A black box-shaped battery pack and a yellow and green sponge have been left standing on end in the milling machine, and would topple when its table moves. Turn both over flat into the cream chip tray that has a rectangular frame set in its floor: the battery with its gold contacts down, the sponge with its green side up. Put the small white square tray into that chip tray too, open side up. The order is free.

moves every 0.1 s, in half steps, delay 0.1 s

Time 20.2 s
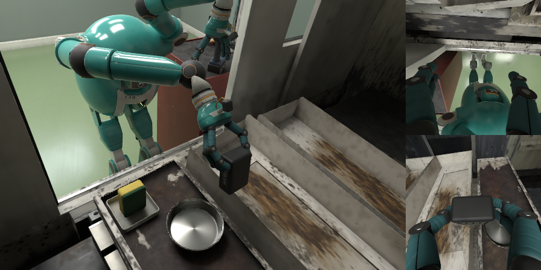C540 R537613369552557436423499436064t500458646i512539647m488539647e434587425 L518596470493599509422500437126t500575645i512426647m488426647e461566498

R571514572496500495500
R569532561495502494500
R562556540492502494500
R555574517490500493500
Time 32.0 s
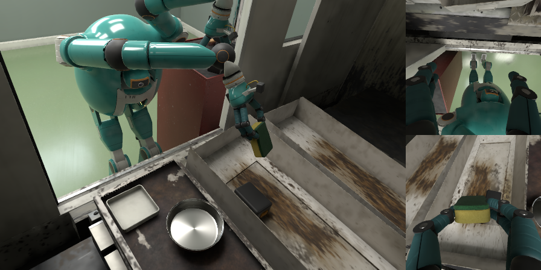C540 R559623406557572461443500418051t500465646i512533647m488534647e453591440 L518596471494599509422500437126t500575645i512426647m488426647e461566498

R543598487488498486500
R532594482491500488500
R525584484495500491500
R518562486496500492500
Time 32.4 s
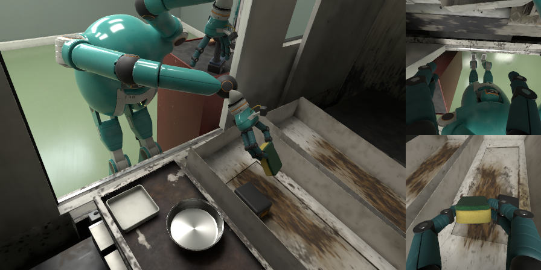C540 R568642404564563457444499417051t500465646i512533647m488534647e457604442 L518596471493599509422500437126t500575645i512426647m488426647e461566498

R512542491496500495500
R506520495
hold
hold
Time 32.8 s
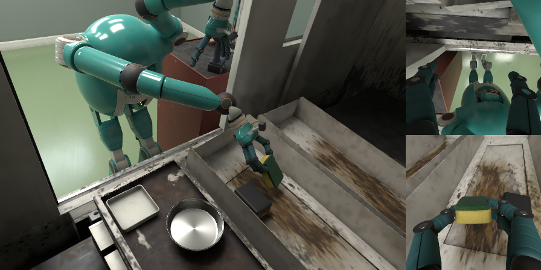C540 R571650403566560455444500417051t500465646i512533647m488534647e459609444 L518596471493599509422500437126t500575645i512426647m488426647e461566498

hold
R498514499
R498528499
R494540501502500501500
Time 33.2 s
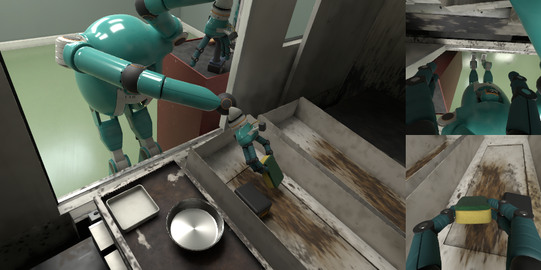C540 R571652402566560455444500417051t500465646i512533647m488534647e459610443 L518596471493599509422500437126t500575645i512426647m488426647e461566498

R491542505503500502500
R484538511505500506500
R480534513505500509500
R483530512507500510500
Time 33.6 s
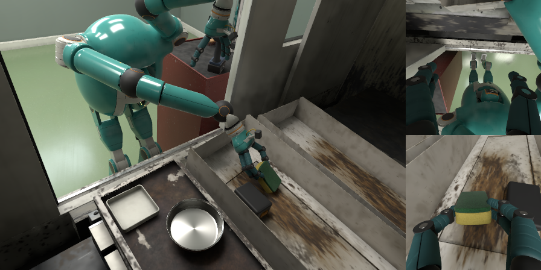C540 R568660404564563457444500417051t500465646i512533647m488534647e457612441 L518596471493599509422500437126t500575645i512426647m488426647e461566498

R488528509507500510500
R494522505505500509500m500497499
R496518502505500509500
R495516504505500509500
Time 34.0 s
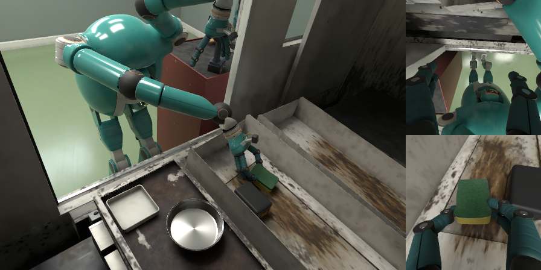C540 R566665406560569460444500417051t500465646i512533647m488534647e458614442 L518596471493599509422500437126t500575645i512426647m488426647e461566498

R495516504505500506500
hold
hold
hold
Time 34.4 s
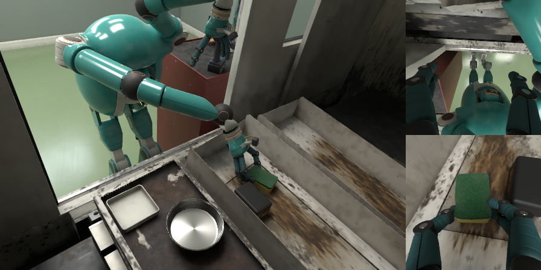C540 R565667406557572462444500417051t500465646i512533647m488534647e459615443 L517596471493599509422500437126t500575645i512426647m488426647e461566498

Rt500499500i500502500m500501500
R500506500502500501500t500492500i500509500m500508500
Rt500488499i500512500m500512500
Rt500490499i500511500m500513500
R498504499m500513500
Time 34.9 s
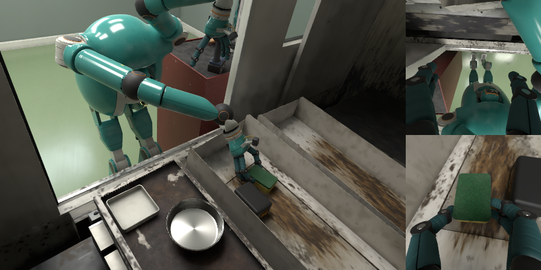C540 R565667406557573462445500417067t500456646i512542647m488538646e459615444 L517596471493599509422500437126t500575645i512426647m488426647e461566498

Rm500512500
Ri500503500m500510500
Ri500503500m500508500
hold
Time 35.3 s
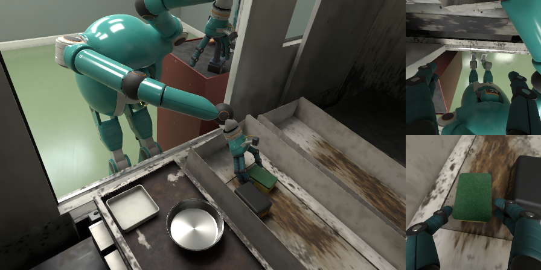C540 R565667407557573462445500417078t500452645i512545647m488548646e459615443 L517596471493599509422500437126t500575645i512426647m488426647e461566498

Ri500503500
Rm500503500
Ri500503499
R497502498m500502500
R493490502500500500500m500501500
R486476512
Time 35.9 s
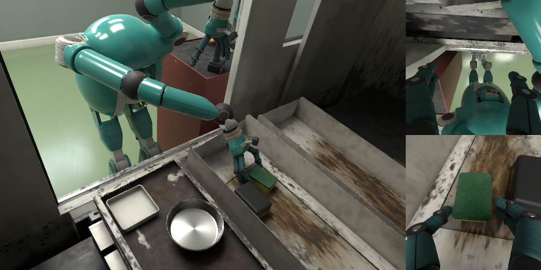C540 R564667407557573462445499417080t500452645i512548646m488550646e458614442 L518596471493599509422500437126t500575645i512426647m488426647e461566498

R477454523500502500500i500500501m500498500
R470438530502504501500i500498500m500497500
R461426528505510504500i500498500m500496500
R453420522506518505500
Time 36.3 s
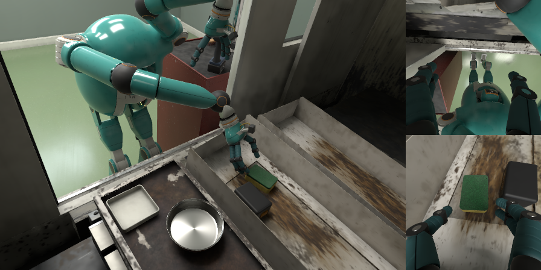C540 R558655412554574460441500419079t500452645i512547646m488548646e452602435 L518596471493599509422500437126t500575645i512426647m488426647e461566498

R447416517507522508500
R443414515507524508500e474428498
R438418508508522509500
R431424498511522511500
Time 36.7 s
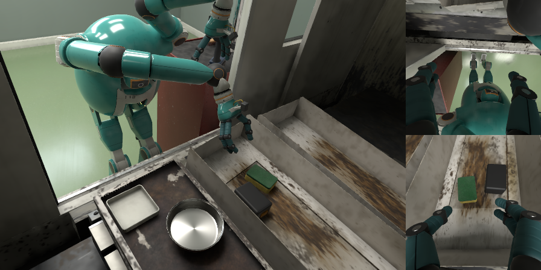C540 R546637415544578456429500430078t500452645i512547646m488546646e445587433 L518596471493599509422500437126t500575645i512426647m488426647e461566498

R425438480515518514500
R420456463516514515500
R419478448518508516500
R419492438518504516500
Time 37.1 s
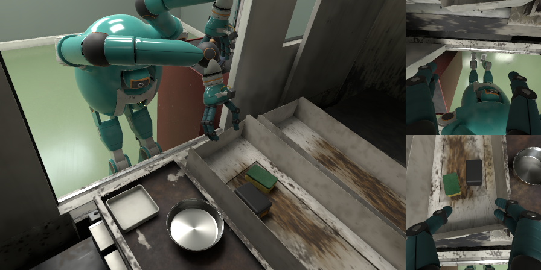C540 R529627408531587461422500438078t500452645i512547646m488546646e435581428 L518596471493599508422500437126t500575645i512426647m488426647e461566498

R420502433519502515500
R421504432519500515500
R421506432518500516500
R421510432516500515500
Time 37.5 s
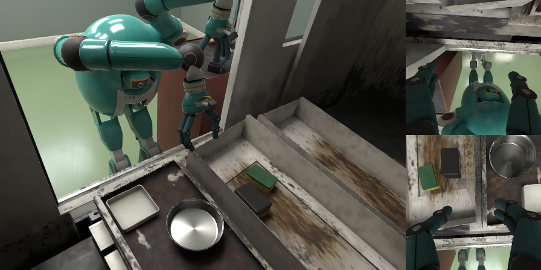C540 R511628394521594473421500438078t500452645i512547646m488546646e425583421 L517596471493599508422500437126t500575645i512426647m488426647e461566498

R423516433514498511500
R423524433513498510500
R426530436510498507500e461512478
R429534438507498508500
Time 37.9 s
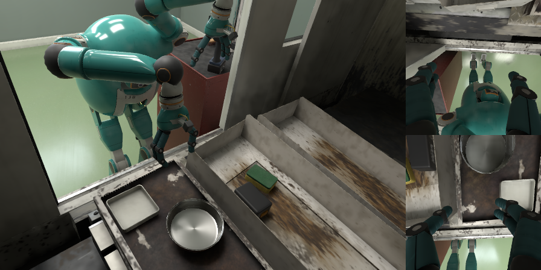C540 R494633380515597483422500437078t500452645i512547646m488546646e416586416 L517596471493599509422500437126t500575645i512426647m488426647e461566498

R434534444505498506500
R444534452505498504500
R460524464503498502500
R473514476
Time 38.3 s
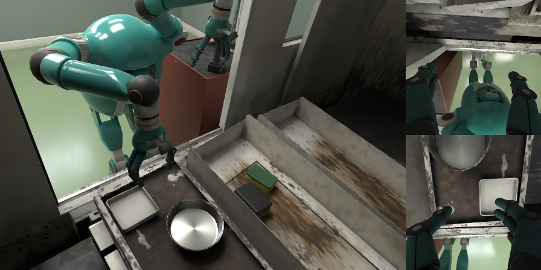C540 R482640370512598486423500436078t500452645i512547646m488546646e409590412 L517596470493599509422500437126t500575645i512426647m488426647e461566498

R486506489
hold
hold
hold
R501514498502500501500t500507500i500491500m500491500
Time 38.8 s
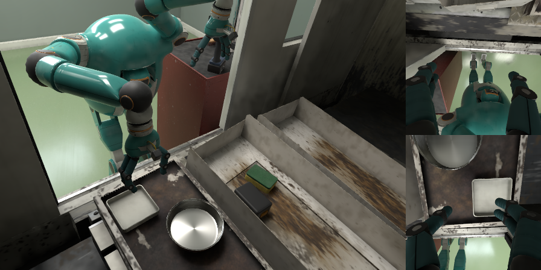C540 R480640369511598486423500436078t500452645i512547646m488546646e408590412 L517596471493599509422500437126t500575645i512426647m488426647e461566498

R501530498t500511500i500487500m500488500
R501546496503500502500i500487500m500488500
R499554494503500502500t500511500i500488500m500488500
R501558496503500502500t500511500i500488500m500488500
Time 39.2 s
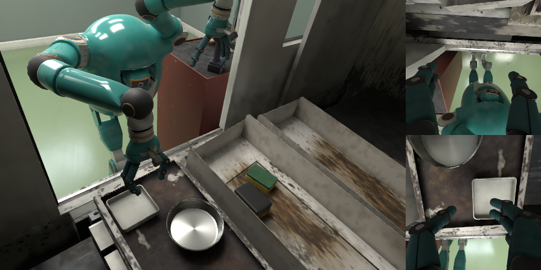C540 R480648368510599488423500436056t500462645i512535646m488535647e409594411 L518596471493599509422500437126t500575645i512426647m488426647e461566498

R504554495t500512500i500488500m500488500
R504542495t500511500i500495500m500495500
R502530497t500505500i500496500m500495500
R501514498t500501500i500500501m500499500
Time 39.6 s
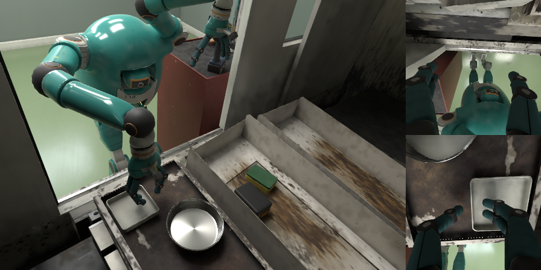C540 R481658367509599489424500436031t500476645i512524646m488524647e410599410 L518596471493599509422500437126t500575645i512426647m488426647e461566498

Rt500503499i500496499m500496499
Rt500502500i500498500m500499500
Rt500503499m500498499
Rt500502501i500498501m500498501
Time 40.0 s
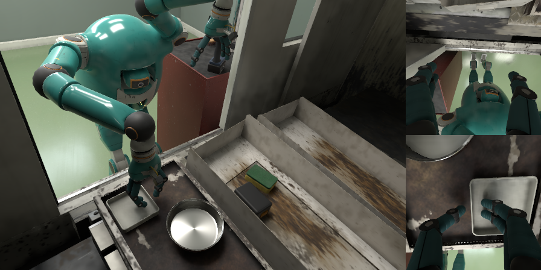C540 R481659367509599489424500436026t500479645i512521646m488521646e410599410 L518596471493599509422500437126t500575645i512426647m488426647e461566498

Rt500504500i500496500m500496500
Ri500495500
Rt500505500i500495500m500495500
Ri500495500m500495500
Rt500504500i500495500
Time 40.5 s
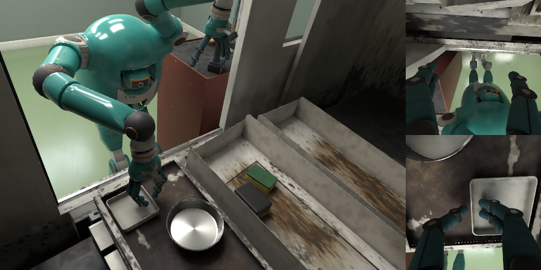C540 R481659367509599489424500436016t500483645i512516647m488516646e410599410 L518596471493599509422500437126t500575645i512426647m488426647e461566498

Rt500504500i500495500m500495500
Rt500504500i500495500m500495500
Rt500504500i500495500m500495500
Rt500504500i500495500m500495500
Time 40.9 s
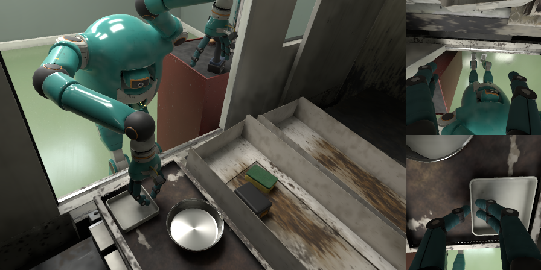C540 R481659367509599489424500436006t500488645i512510647m488511647e410599410 L518596471493599509422500437126t500575645i512426647m488426647e461566498

Rt500504500i500495500m500495500
Rt500502500i500496500m500495500
Rt500506497i500494497m500496498
Rt500513493i500490494m500491495
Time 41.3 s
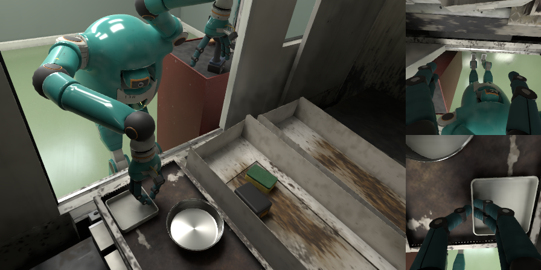C540 R481659367509599489423500436000t500490646i512507647m488507647e410599410 L518596471493599509422500437126t500575645i512426647m488426647e461566498

Rt500519490i500486492m500487493
hold
R500498500
R500482500
R502462501
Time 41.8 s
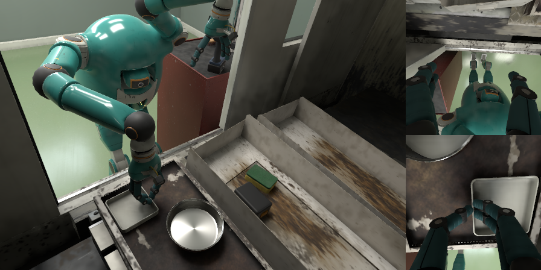C540 R481659367509599489423500436000t500492645i512506646m488506646e410599411 L518596471493599509422500437126t500575645i512426647m488426647e461566498

R510438507
R517420513
R527408518
R533404523
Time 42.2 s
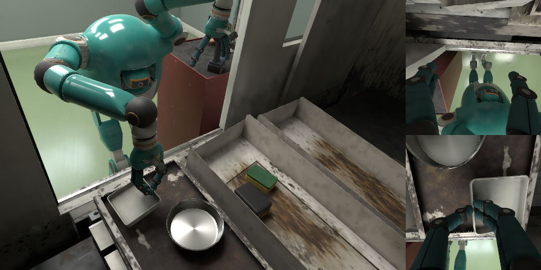C540 R483644369510599489423500436000t500492644i512506646m488507646e414592413 L517596471493599509422500437126t500575645i512426647m488426647e461566498

R544408531
R554420539497500498500
R567440551494498495500
R575462560492498494500
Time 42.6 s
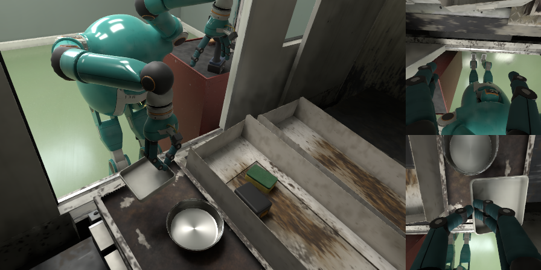C540 R494626376511599488424500436000t500492644i512507646m488507646e425585420 L518596471493599509422500437126t500575645i512426647m488426647e461566498

R583482566490498493500
R584494567490496493500e540486533
R583500569490496493500
R583500569490498490500
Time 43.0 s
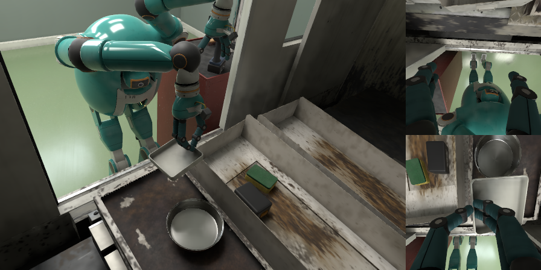C540 R511623390516597482425500434000t500492644i512507646m488507646e435582427 L518596470493599509422500437126t500575645i512426647m488426647e461566498

R583500569490498490500
R584504567490498490500i500486493m500486493
R584518562490498493500
R579536551490498493500
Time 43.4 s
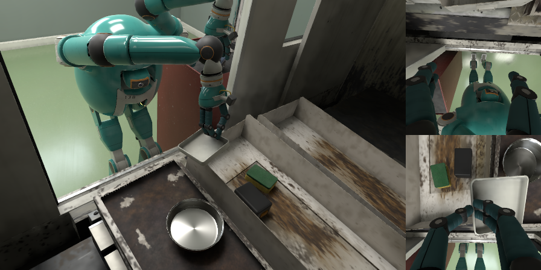C540 R530623404523594475426500433000t500492644i512507646m488506646e446583437 L518596471494599509422500437126t500575645i512426647m488426647e461566498

R567564531494498495500
R551584512496498495500
R538588496
R526578489
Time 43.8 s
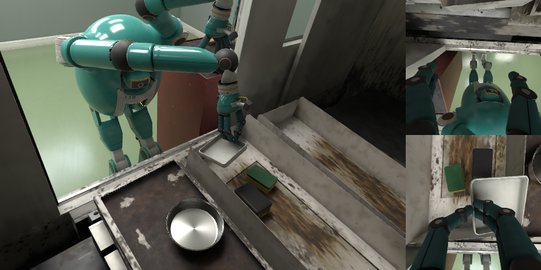C540 R543638410527592472427500431000t500492644i512507646m488506646e455593443 L518596471493599509422500437126t500575645i512426647m488426647e461566498

R516562492
R509540495
R505520496
hold
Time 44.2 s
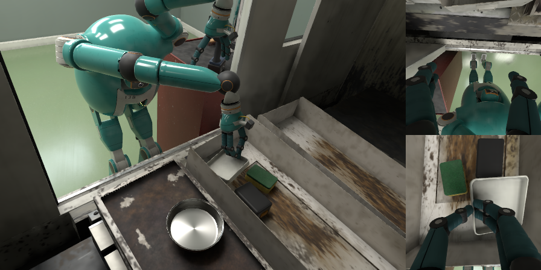C540 R546649408527592472427500431000t500492644i512507646m488506646e458600445 L518596471493599509422500437126t500575645i512426647m488426647e461566498

hold
hold
R500512500
R500526500
R500540500
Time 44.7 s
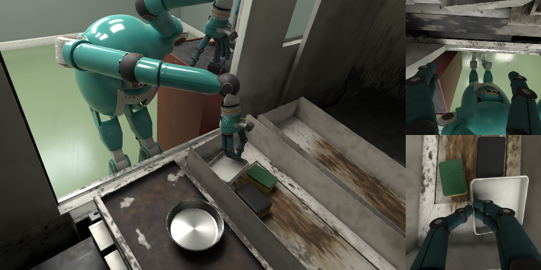C540 R546651408527592471427500431000t500492644i512507646m488506646e458601444 L518596471493599509422500437126t500575645i512426647m488426647e461566498

R501548498
R500552500
R500544500
R500534500
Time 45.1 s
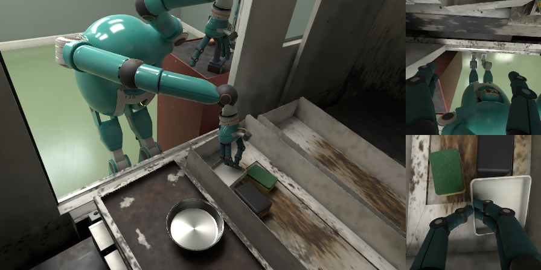C540 R546661408527592472427500431000t500492644i512506646m488506646e458606442 L518596471493599509422500437126t500575645i512426647m488426647e461566498

R502524501
R499516502
R500510500
hold
